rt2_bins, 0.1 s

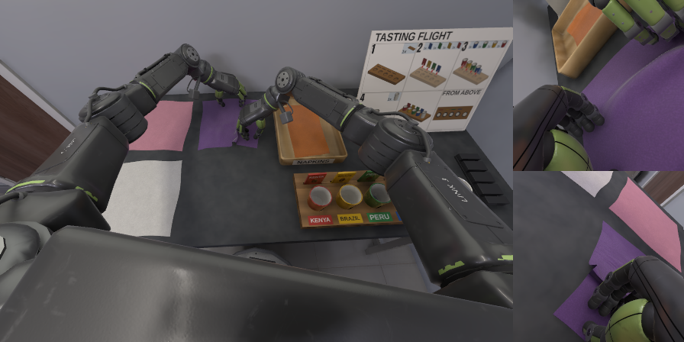R 520 106 15, -1 2 -100, -21 98 2, 14, tips 15 33 124, 21 62 125, 4 62 125, -13 62 122, -28 65 109. L 663 211 17, 23 1 -97, -21 98 -4, 53, tips 15 -13 125, 21 -81 125, 4 -81 125, -13 -81 121, -27 -83 109. Base. Head 10 60. Camera 90 14 540, 49 9 -87, 17 -98 0

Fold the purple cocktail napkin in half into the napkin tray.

0 128 127 128 128 128 128 202 128 127 128 128 128 128 128 128 128 128 128 128 128 128 128 128 128 128 128 128 128 116 128 128 128 128 128 128 128 128 128 128 128 128 128 128 128 128 128 128 128 128
